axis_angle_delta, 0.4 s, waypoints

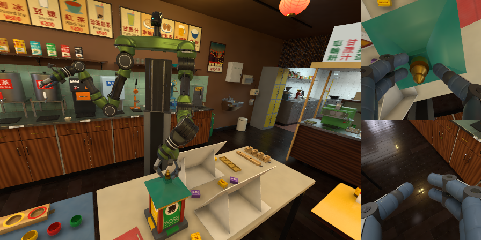R 267 -682 572, 9 -82 -56, -99 -10 0, 20, tips 0 -19 146, 12 18 146, -12 18 146. L 693 150 277, 0 1 -100, 10 -100 -1, 33, tips 0 25 145, 12 -25 147, -12 -25 147. Base. Camera 1255 174 722, -95 3 -31, 1 100 7

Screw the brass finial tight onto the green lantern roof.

right position: 0.1 0.0 0.0; rotation: -0.98 0.01 0.20 0.1; gripper: 1.9; thumb: 0.0 0.0 0.0; index: 0.0 0.0 0.0; middle: 0.0 0.0 0.0
left position: 0.1 -0.1 0.0; rotation: -0.01 0.00 1.00 46.5; gripper: 3.3; thumb: 0.0 0.0 0.0; index: 0.0 0.0 -0.1; middle: 0.0 0.1 0.0
base: 0.0 0.0 0.0
